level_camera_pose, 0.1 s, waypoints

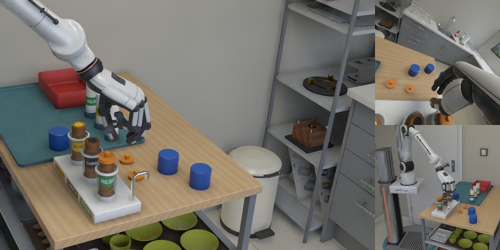R -105 738 1352, 1 100 0, 100 -1 8, 19, tips 21 46 176, 34 86 178, 8 86 178, -14 58 93, -31 55 85. Base. Camera 915, 4 46 89, 100 -8 0
R474685588501600500600499508019t500500500i500500500m500500500r500500500l500500500 B500500500

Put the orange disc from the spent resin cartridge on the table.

R471680581500600500599500514019
